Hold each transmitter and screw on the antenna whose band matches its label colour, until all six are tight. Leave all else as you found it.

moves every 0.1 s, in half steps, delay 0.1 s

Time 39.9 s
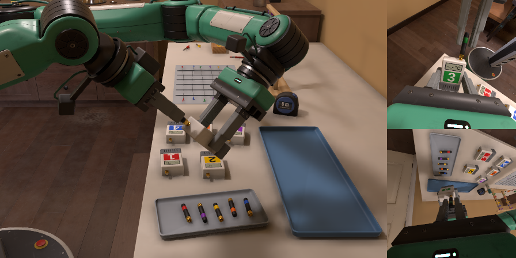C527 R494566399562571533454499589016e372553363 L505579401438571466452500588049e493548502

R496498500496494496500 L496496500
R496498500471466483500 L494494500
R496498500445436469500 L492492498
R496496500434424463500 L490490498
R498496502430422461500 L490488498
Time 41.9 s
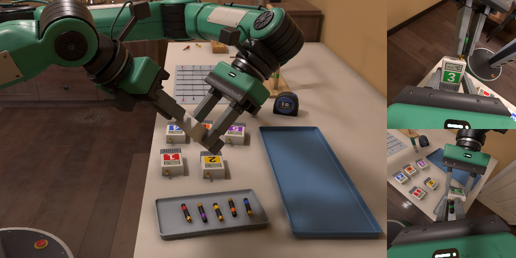C527 R494566399562571534572467439016e371553363 L502576400438571466452500588049e493547501

R496498502430422461500
R496498500430422461500
R496498502432422463500
R496498502432422463500
R498496502430422463500
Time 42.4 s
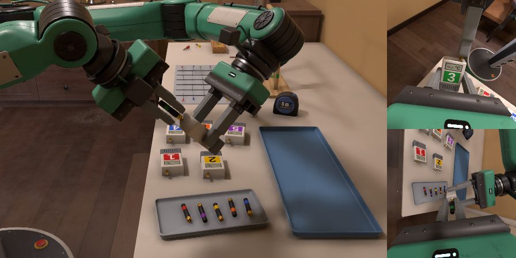C527 R493567399562571534562429533016e371553362 L502576400438571466452500588049e493547501

R498498500430422463500
R496498500436426465484
R496498500461454478500
hold
R496496502498498498500
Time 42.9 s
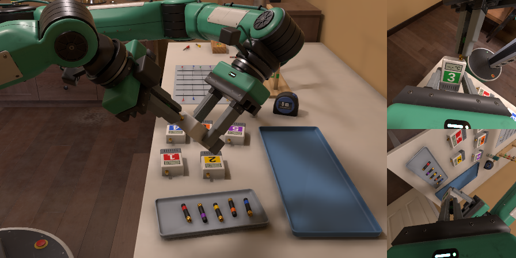C527 R494567399562571534508451587009e371552363 L502576400438571466452500588049e493547501

R496496502506506502500
R496496502531534515500
R496498502557564531500e506506506
R496498502568576537500
R496498502570578537500
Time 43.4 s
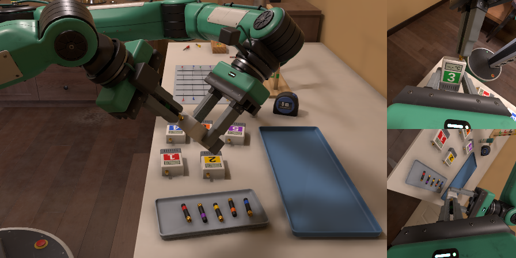C527 R494567399562571534542434562009e371552363 L502576400438571466452500588049e493547501

R496496500570580537500
R496498500570580539500
R496498502570578539500
R496498502570580537500
R496498502570580537500e508508506
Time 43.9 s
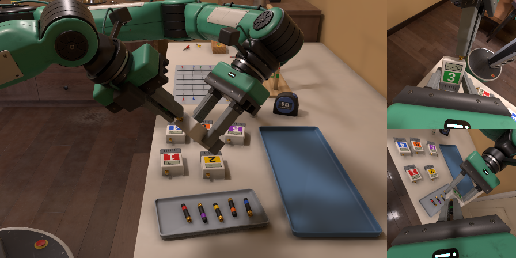C527 R494566399562571534578448466008e371552363 L502576400438571466452500588049e493547501

R496498500570578539500
R496498502570578537500
R496498502570580537500
R494498502570580539500
R494498502572578539500
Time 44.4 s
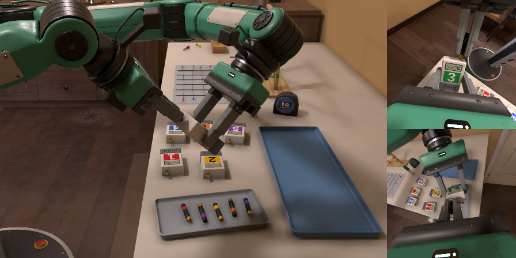C527 R494566399562571533531517406008e371553363 L502576400438571466452500588049e493547501

R494498502570578537500
R496498502570578539500 L498496500
R496498504570578539500
R496498504570580539500
R494498504570580537500
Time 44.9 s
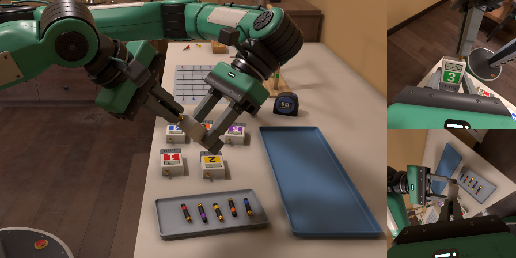C527 R494567399562571533451569447008e371553363 L502576400438571466452500588049e493547501

R494496504572578537500
R496496504572578537500
R496496504570578539500e508510510
R496496504570578539500
R496498504570576537500
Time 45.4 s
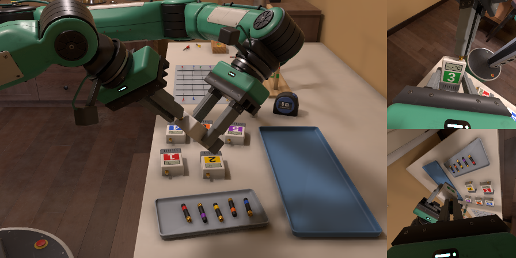C527 R494567399562571533423547544009e371553363 L502576400438571467452500588049e493547501

R496498502559566531500
R496498500547552524500
R496498502531534517500
R496498502518520511500
R496498502508510504500
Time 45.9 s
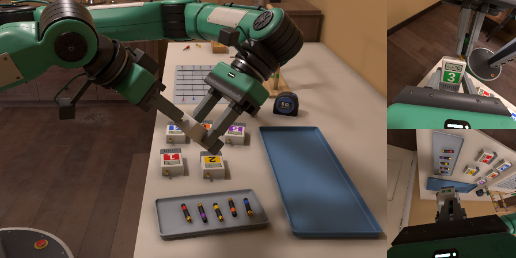C527 R494567399562571534451501587009e371554363 L502576400438571467452500588049e493547501

R496498502504502502500
hold
hold
R496498502500500500517
hold
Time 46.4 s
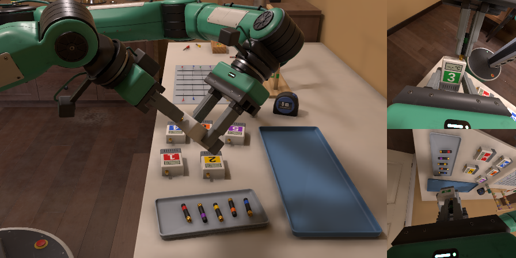C527 R494567399562571534453499588009e371554363 L502576400438571467452500588049e493547501

hold
hold
R496496500498498498500 L498500502
R496496500486486493500 L508510508
R496496500473468485500 L521524515
R496496502455448474500 L543548530502496498500
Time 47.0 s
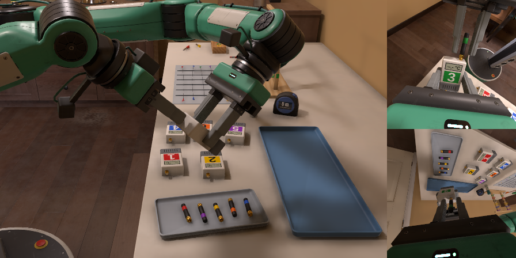C527 R494566399562571534449504586026e371554363 L503577400438571466452500588049e493548502

R496498500440432465500 L560566547504490492500
R496496500432424463500 L561562575515468479500
R494496500430422463500 L553550603528444463500
R490494498430422463500 L547538618538434460500
R491494488430424461500 L544536622544432464500
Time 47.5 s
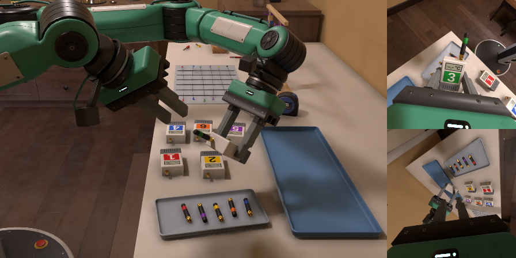C527 R494566399562571534421557524026e371553363 L518593417459583463432499573049e491551518

R493498474432424461500 L544538622547432472500
R492500466430424463500 L542540622551434478500
R490498463428426463500 L533556606545444486500
R490498463428426463500 L522572583536456492500
R490498463428424465500e498502498 L510570549522476495500e502502496
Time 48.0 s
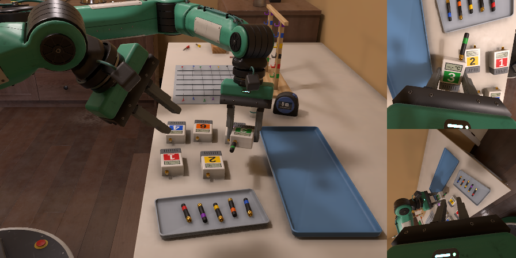C527 R492566392563571532463563432026e368553359 L530606450498600490402500519049e485552536

R490498463428426465500 L501556516
R488498465428426465500 L498536500
R488498465427424467500 L496520500500500500500
R490496463425424468500 L496506500
R490498465425426469500
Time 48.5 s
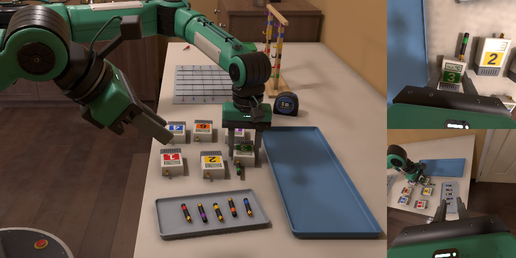C527 R490566381565571529539501408026e365554355 L531621456500600500400500508049e485553536

R490498465425426469500
R490498463425424469500
R488496463425424470500
R489498467429428473500
R491498474443442477500
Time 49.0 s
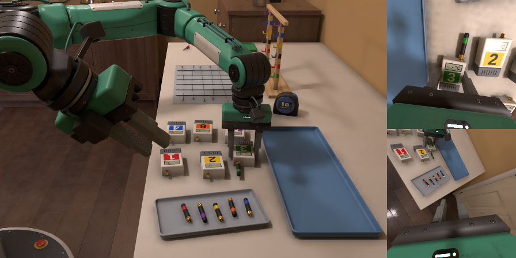C527 R488566371566571525575438478026e361553352 L531621456500600500400500508049e485553536

R493498482459460484500 L498500502500500500517
R494498490478480493500
hold
L498496500
R496496502500500500500
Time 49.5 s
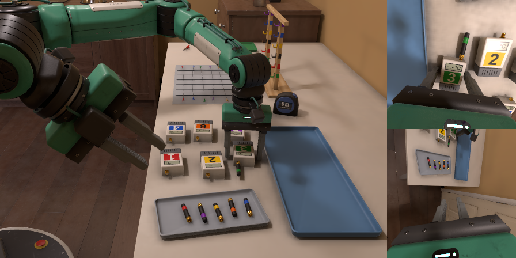C527 R487566367567571524567429524026e360553350 L531621456500600500400500508066e485554536

hold
hold
hold
L498478500
L496454498500502500500
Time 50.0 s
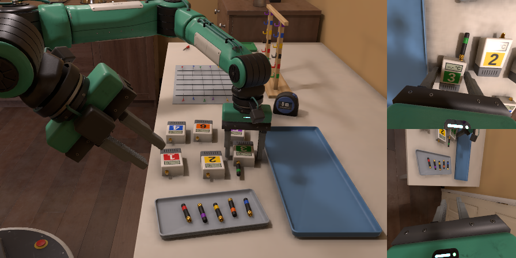C527 R487566367566571524567429524026e360553350 L531621456500600500400500508066e485553536

L490424490500516500500
L483408477500534500500
L470434457500562500500
L461474438500588500460e516484455
L457496430500600502460e518484447
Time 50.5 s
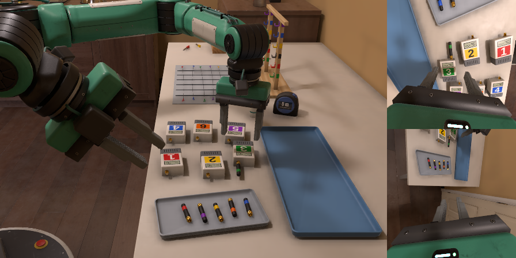C527 R486566367566571524567429524026e360553350 L527603448500600500410500544062e486551534

L457500430500600502469e516486449
L455502432500600500500
L455500432500600500500
L455500432500598500500
L455502430500598502500
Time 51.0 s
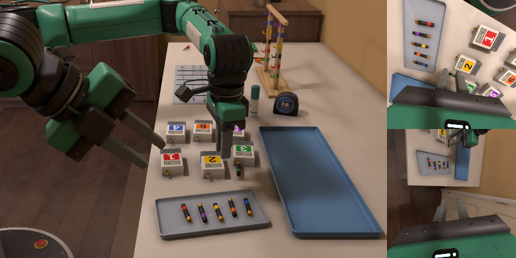C527 R487566367566571524567429524026e360553351 L515604429500600500485500599020e491548520

L457502430500600502500e511494434
L457502432498600502500e509492434
L455498432498600500500e507496434
L455502434498598500500e505500432
L459518438500590500500e503504436
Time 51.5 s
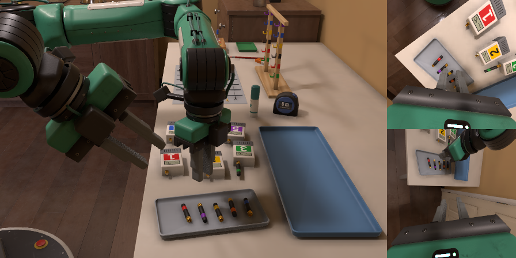C527 R487566367566571524567429524026e360553351 L504605409500600500573500569020e493547504

L466532446500578500500e501508442
L478540467500550500500
L489538487500520500500
L496522500498506500500
hold
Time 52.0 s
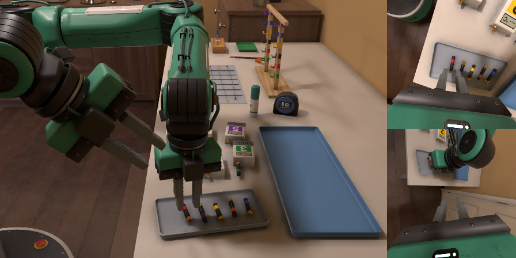C527 R487566367566571524567429524026e360553351 L498614400500600501597500526020e494549492

hold
L496498500
hold
hold
L498508500
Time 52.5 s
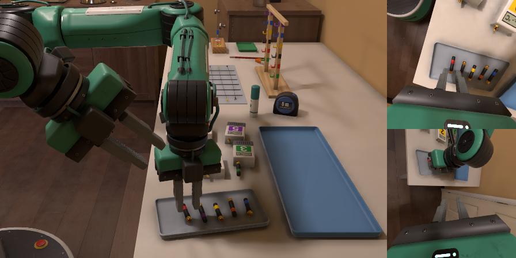C527 R487566367566571524567429524026e360553351 L498615400500600500597500526020e494549492

L496520500
L496526500
L496522500
L498512500
hold
